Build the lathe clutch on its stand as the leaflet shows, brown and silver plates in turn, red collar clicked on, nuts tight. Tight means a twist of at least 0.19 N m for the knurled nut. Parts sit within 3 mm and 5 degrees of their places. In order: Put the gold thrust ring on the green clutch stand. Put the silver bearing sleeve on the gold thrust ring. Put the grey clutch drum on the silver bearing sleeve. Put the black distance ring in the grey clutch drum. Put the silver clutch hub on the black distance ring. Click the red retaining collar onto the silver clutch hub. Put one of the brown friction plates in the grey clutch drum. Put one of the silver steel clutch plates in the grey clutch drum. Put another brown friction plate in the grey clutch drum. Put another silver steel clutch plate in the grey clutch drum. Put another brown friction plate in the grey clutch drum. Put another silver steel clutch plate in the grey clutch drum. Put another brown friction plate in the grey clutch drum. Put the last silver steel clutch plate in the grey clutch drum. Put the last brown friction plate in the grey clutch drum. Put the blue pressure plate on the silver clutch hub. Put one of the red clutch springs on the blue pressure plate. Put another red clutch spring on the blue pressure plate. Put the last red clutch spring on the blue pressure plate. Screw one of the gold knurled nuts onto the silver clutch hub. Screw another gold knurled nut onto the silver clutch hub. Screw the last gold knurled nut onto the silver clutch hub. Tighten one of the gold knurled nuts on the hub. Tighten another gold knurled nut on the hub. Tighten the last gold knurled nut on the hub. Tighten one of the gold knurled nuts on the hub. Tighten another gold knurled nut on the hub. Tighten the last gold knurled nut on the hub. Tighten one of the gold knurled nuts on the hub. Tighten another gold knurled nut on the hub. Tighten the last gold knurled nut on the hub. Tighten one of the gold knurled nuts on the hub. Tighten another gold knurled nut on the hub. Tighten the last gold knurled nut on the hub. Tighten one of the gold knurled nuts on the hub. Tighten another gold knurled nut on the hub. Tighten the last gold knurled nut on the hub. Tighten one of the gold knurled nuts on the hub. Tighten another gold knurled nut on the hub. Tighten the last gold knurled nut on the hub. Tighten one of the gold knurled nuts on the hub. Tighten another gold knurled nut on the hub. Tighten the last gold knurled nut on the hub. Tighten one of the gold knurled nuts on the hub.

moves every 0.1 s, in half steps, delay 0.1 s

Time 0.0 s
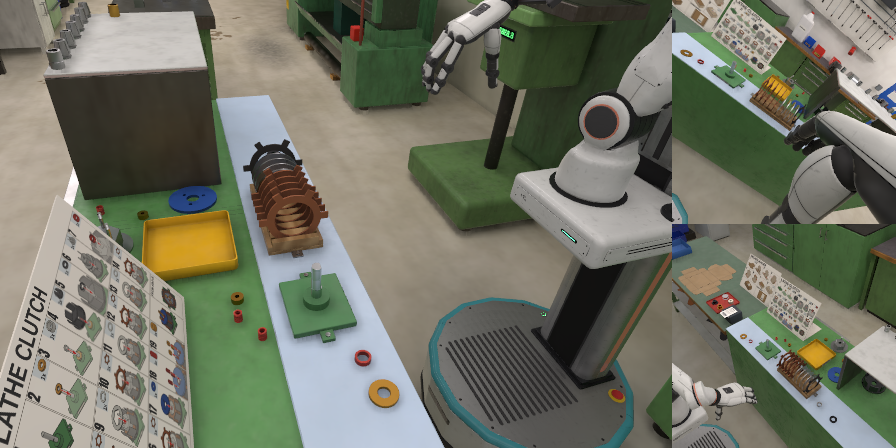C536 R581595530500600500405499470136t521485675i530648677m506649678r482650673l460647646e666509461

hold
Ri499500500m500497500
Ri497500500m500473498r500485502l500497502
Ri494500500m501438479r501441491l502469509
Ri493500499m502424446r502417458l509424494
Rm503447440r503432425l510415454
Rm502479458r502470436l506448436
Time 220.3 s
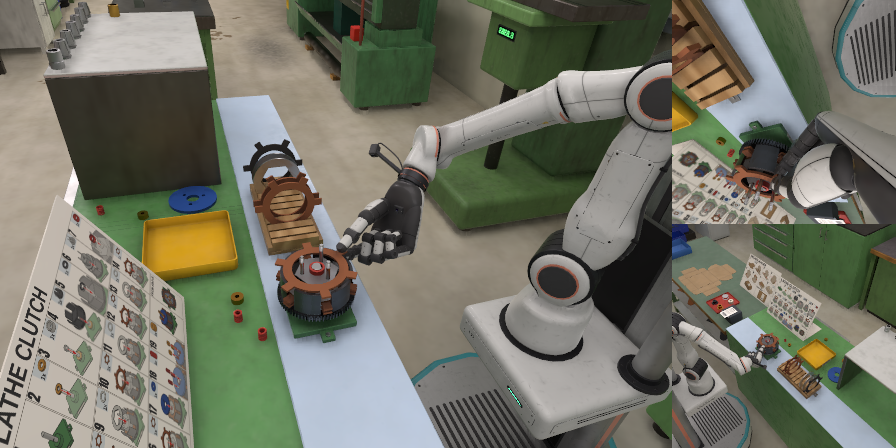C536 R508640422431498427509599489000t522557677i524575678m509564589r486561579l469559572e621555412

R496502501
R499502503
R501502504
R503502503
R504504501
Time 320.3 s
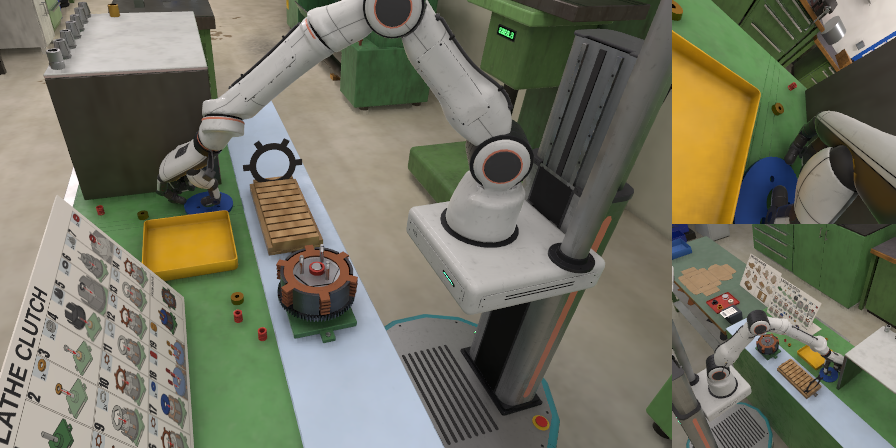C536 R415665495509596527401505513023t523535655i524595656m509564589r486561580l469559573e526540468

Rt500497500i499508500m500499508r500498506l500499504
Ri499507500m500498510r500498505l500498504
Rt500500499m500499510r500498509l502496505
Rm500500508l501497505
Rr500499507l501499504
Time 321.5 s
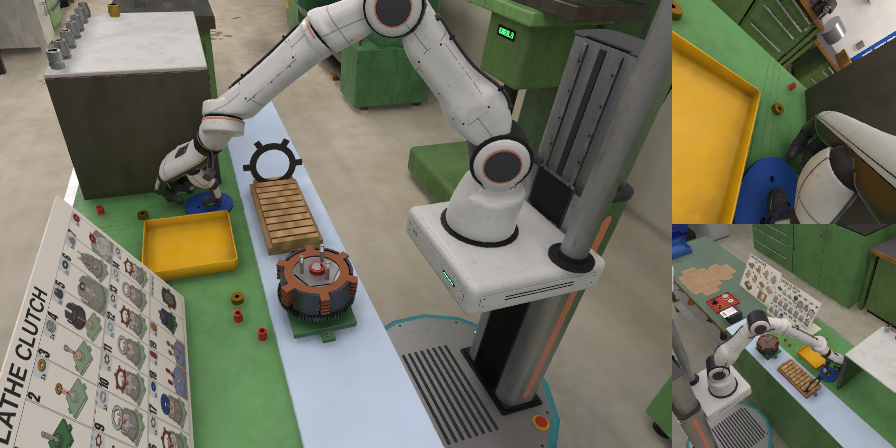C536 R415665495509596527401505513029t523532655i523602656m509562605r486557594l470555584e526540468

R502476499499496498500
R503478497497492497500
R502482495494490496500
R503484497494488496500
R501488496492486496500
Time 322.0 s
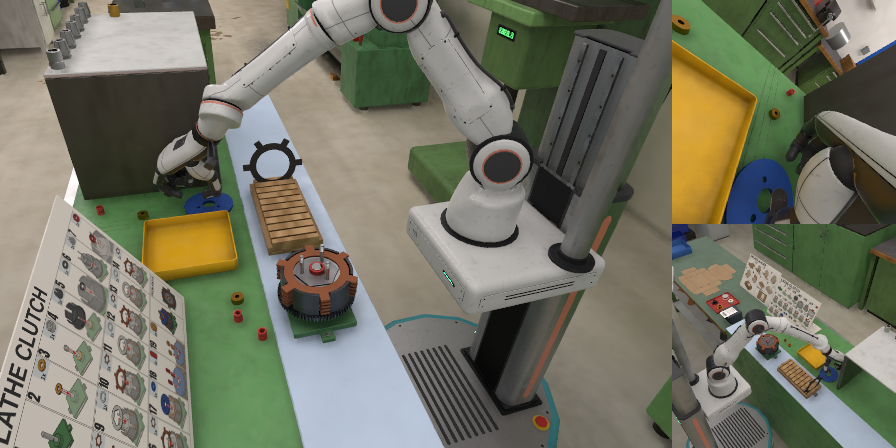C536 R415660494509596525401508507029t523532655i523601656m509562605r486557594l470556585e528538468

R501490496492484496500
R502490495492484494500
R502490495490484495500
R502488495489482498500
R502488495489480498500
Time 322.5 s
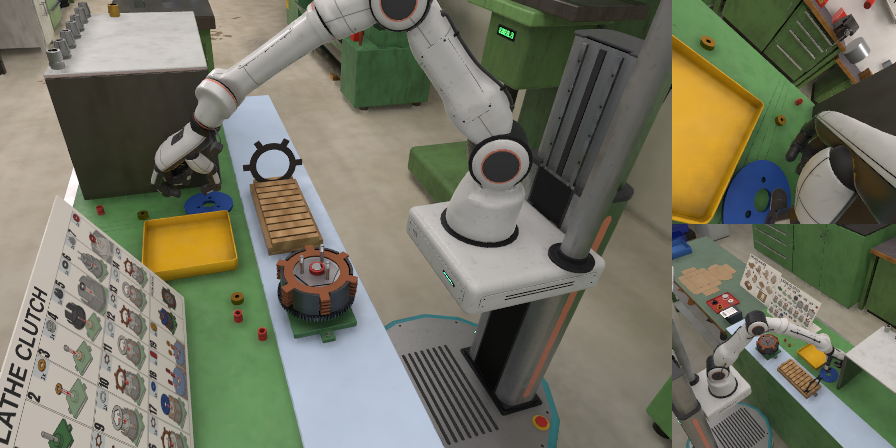C536 R415657492510597520401512491029t523532655i523601656m509562605r486557594l470556585e528538471

R504488494487480498500
R505490496485478499500
R503490497485476499500
R503494497483476500500
R505498496484478501500
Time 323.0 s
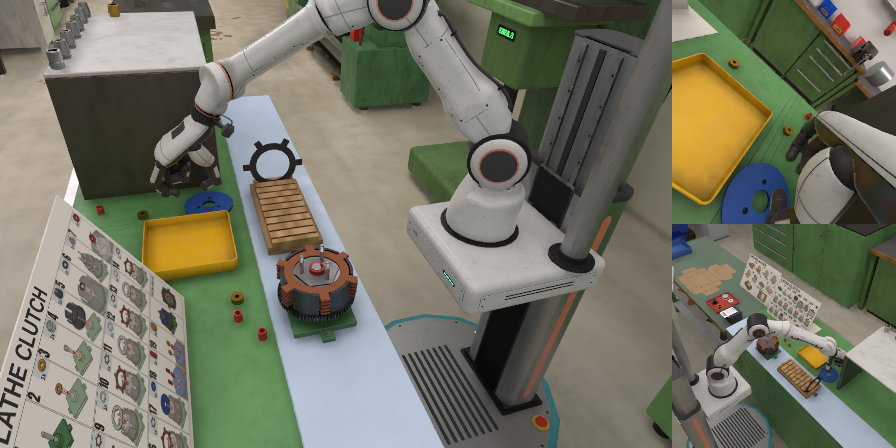C536 R416654490508599511406511469029t523532655i523601656m509562605r486557594l470556585e528539475

R505510496487484500500
R503518497490490501500
R504522499494494500500
R503516503
hold
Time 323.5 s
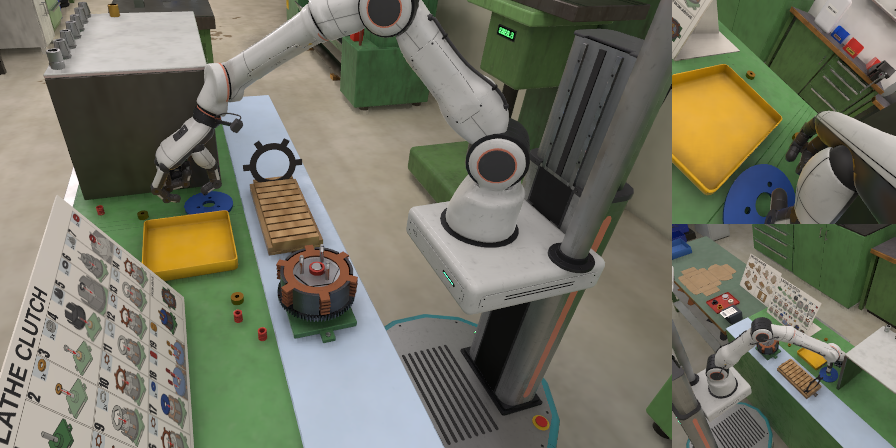C536 R416658489506600503411507454029t523532655i523601656m509562605r486557594l470556585e525543479

R504502499
hold
hold
Rt500500501i500501501
R502502499
R502506499
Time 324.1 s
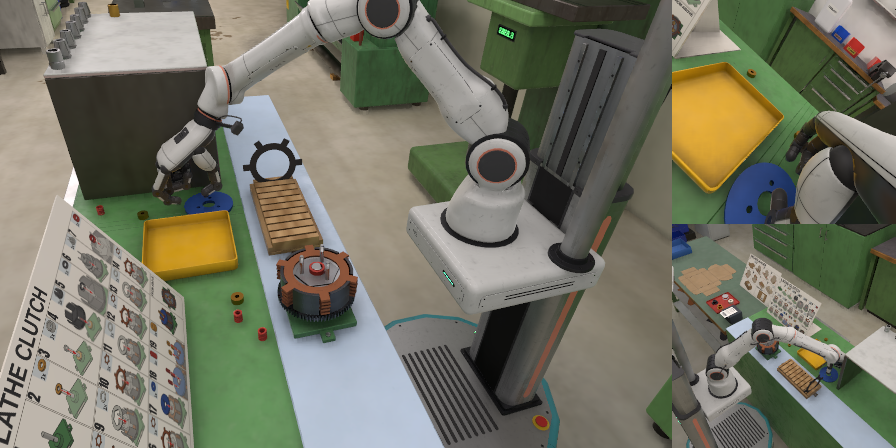C536 R416659489506600502411507454029t523532655i523601656m509562605r486557594l470556585e525543479

R502508499
R502508499
R502508499
R502508499
R502508499
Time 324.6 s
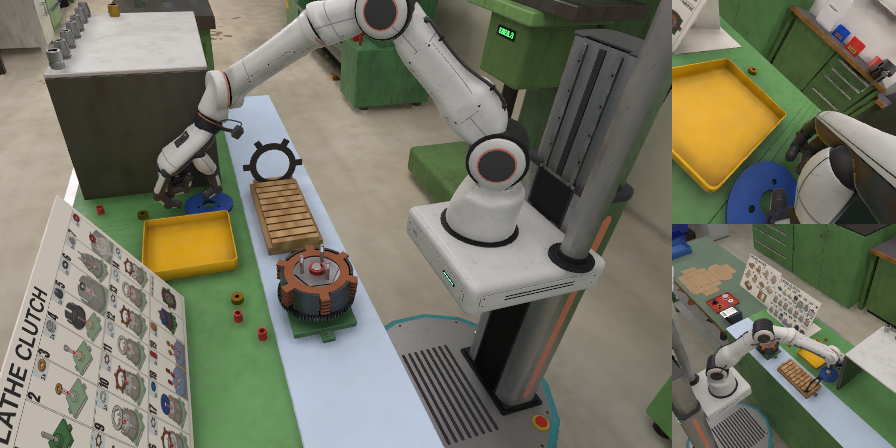C536 R416661489506600502411507455029t523532656i523602657m509562605r486557594l470556585e524544480

R502508499
R502508499
R502508499
R502510499
R502508499
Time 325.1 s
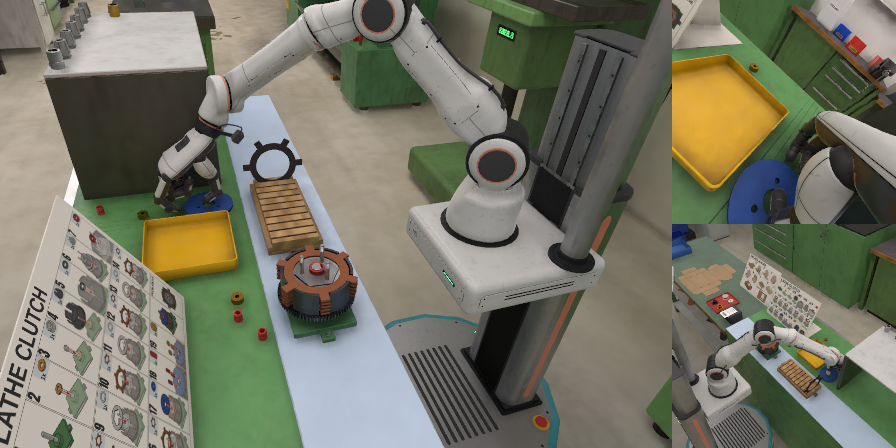C536 R416664489506600502411507454029t523532656i523602657m509562605r486557594l470556585e523545480

R502508499
R504508499
R502498499i499501502
R504496501
hold
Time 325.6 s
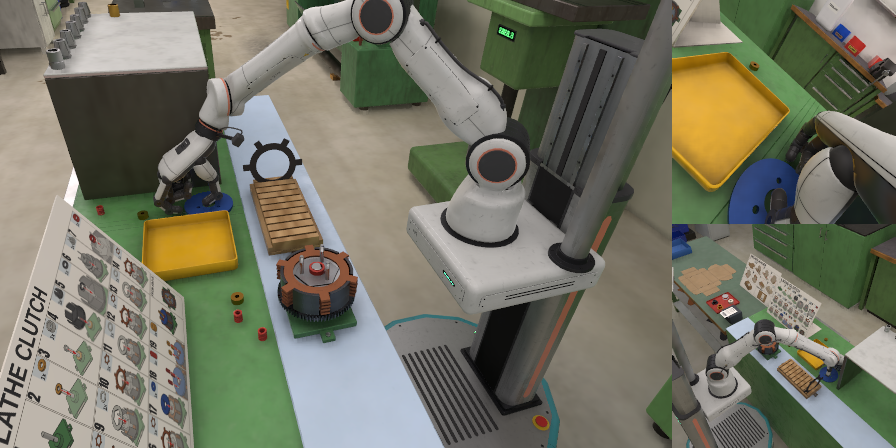C536 R415665489506600502411506455028t523532656i523601656m509562605r486557594l470556585e522546480

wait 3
Rt500502499i500498500
Rt501504499i501496499
Rt501504499i501496499
Rt501504499i501497499
Rt501505500i501495500
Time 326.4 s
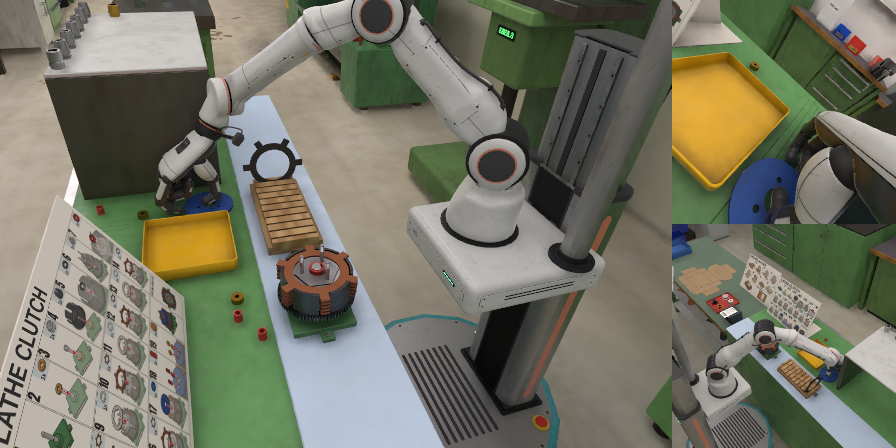C536 R416665489506600502411506454024t523535655i524598657m509562605r486557594l470556585e522546480

Rt500499500i500495500
Rt500499500i500495500
R502500499t500503498i500497498l500500499
R502504499t501512496i502490495m500500496r500500496l500500497
R502506499t501513496i502489495l501501496
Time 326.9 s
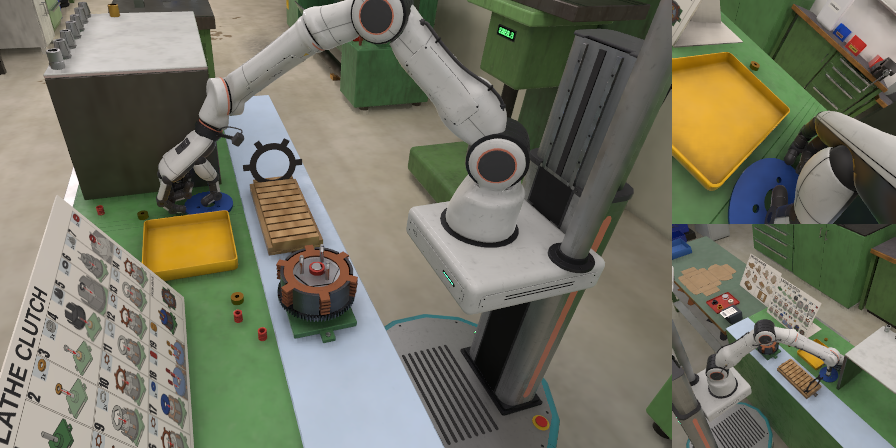C536 R416666489506600502411507454021t524536654i524594656m509562605r486557594l470556585e522546480

R502508499t502513496m500500495r500500496l501501496
Rt502515495i502488495m500500495r500500496l501501496
Rt502518494i502486494r499500496
Rt502520494i503484494m500500496r499501496l501501497
Rt502522492i503482492m500500496r500501496l500501497
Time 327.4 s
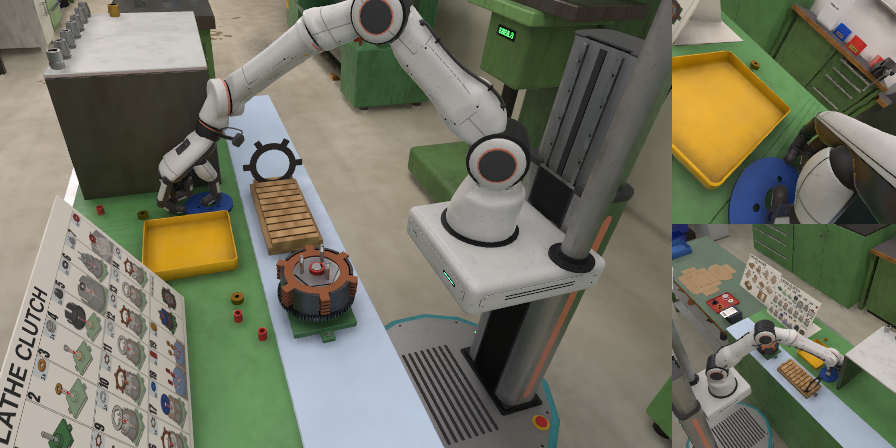C536 R416666489506600502411507454020t524536654i524593655m509562597r486557587l470557578e522546480

Rm500500496r500501496l500501497
Rm500500496r500501496l500501497
Rm500501496l500501497
Rr499502498
R502498499
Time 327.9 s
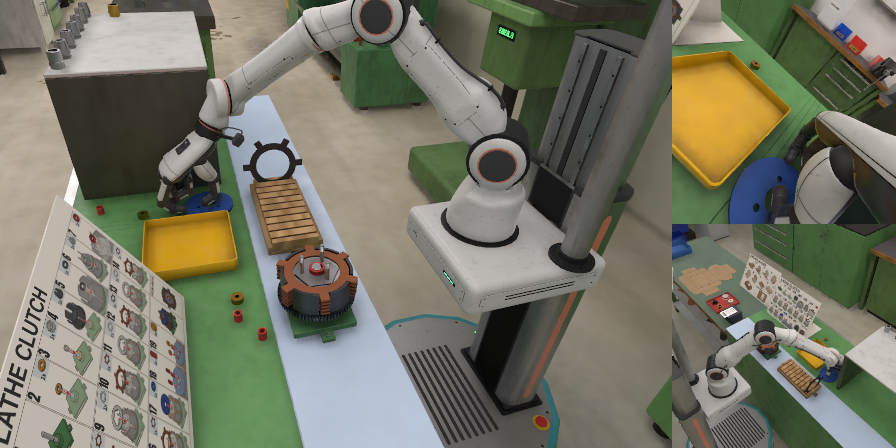C536 R416666489506600502411507454020t524536654i524593655m509562591r486559581l469559574e522546480

R502500499
R502502499m500501499r500502499
R502500499
R501496502
R501490502
R501486502
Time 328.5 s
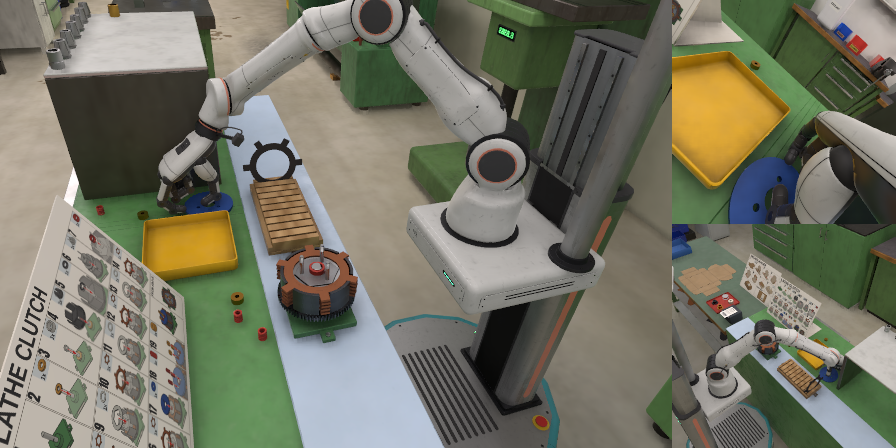C536 R416666489507600502411507454020t524537655i524593655m509564589r486561580l469559572e522546480

R501482502t502519492i503483493
R501482502t502522491i503482492
Rt502522490
hold
hold
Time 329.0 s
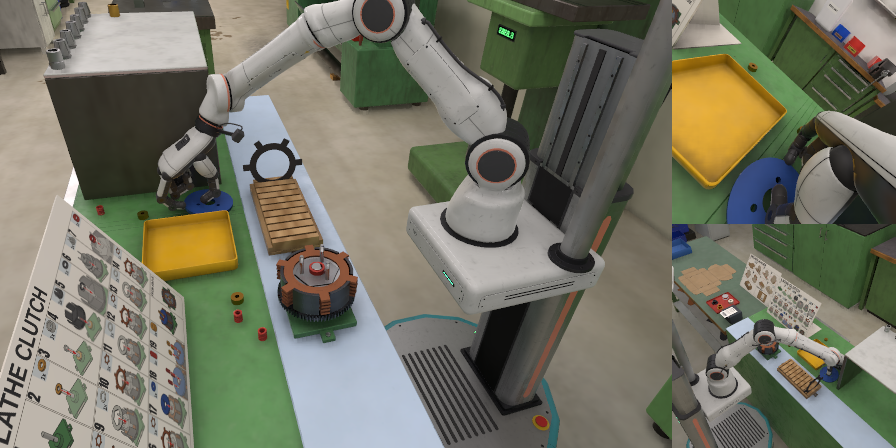C536 R416664490506600502411506455020t524537656i524593655m509564589r486561580l469559572e523545480

R502488499
R502480499
R503472497499498498500
R508462493501496497500
R514452487502492495500
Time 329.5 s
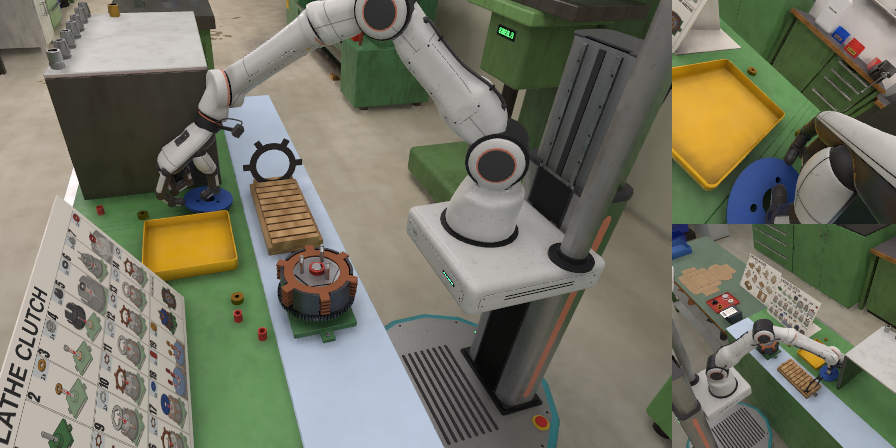C536 R416660490506600502412506454020t524537656i524593655m509564589r486561580l469559572e524544480

R523446475502488493500
R534450465504480492500
R546450455504474492500
R554454443503470490500
R560456435503466490500
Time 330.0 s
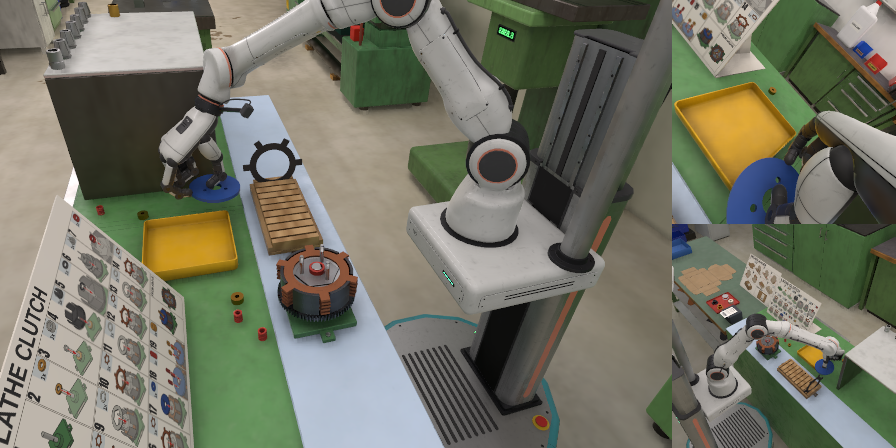C536 R425648481509599506421511439020t524537656i524593655m509564589r486561580l469559572e530537476

R565462431504464492500t502523489i503483494
R567464430502464493500
R565466431501464496500
R566466428499462496500
R568468428499464496500
